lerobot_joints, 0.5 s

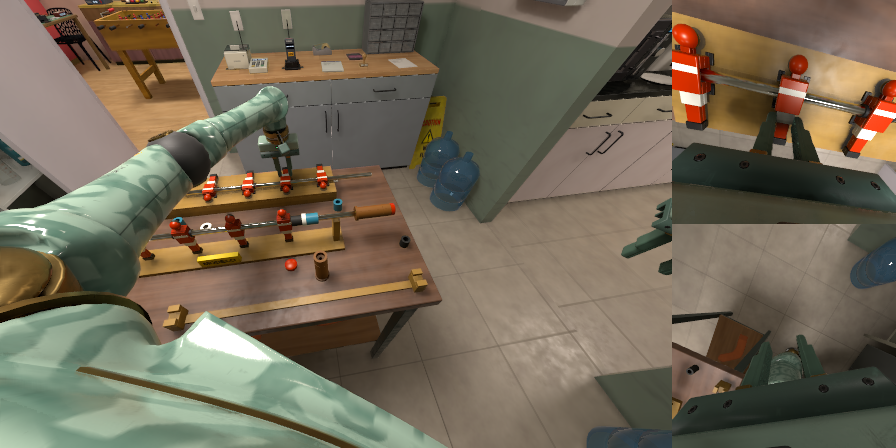R joints 108 60 -99 101 120 -103 89, 507 -345 212, 18 -5 -98, -28 -96 0, 35. L joints 76 38 -65 41 103 -105 68, 595 439 65, 0 0 -100, -56 83 0, 22. Torso joints 371. Base. Head 25 50. Camera 124 33 523, 58 27 -77, 43 -91 0
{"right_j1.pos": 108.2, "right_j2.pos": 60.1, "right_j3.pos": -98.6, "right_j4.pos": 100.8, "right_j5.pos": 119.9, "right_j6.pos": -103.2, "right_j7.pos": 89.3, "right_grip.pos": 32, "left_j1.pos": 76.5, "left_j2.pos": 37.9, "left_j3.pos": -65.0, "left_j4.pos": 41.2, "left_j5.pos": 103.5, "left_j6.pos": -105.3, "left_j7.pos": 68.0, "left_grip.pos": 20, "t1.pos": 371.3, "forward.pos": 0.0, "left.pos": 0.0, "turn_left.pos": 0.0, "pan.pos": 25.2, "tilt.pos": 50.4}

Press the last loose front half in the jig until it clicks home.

{"right_j1.pos": 108.2, "right_j2.pos": 60.1, "right_j3.pos": -98.6, "right_j4.pos": 100.8, "right_j5.pos": 119.8, "right_j6.pos": -103.1, "right_j7.pos": 89.2, "right_grip.pos": 32, "left_j1.pos": 76.7, "left_j2.pos": 38.1, "left_j3.pos": -65.0, "left_j4.pos": 41.6, "left_j5.pos": 103.7, "left_j6.pos": -105.7, "left_j7.pos": 68.8, "left_grip.pos": 11, "t1.pos": 371.3, "forward.pos": 0.1, "left.pos": 0.0, "turn_left.pos": 0.0, "pan.pos": 25.1, "tilt.pos": 50.4}
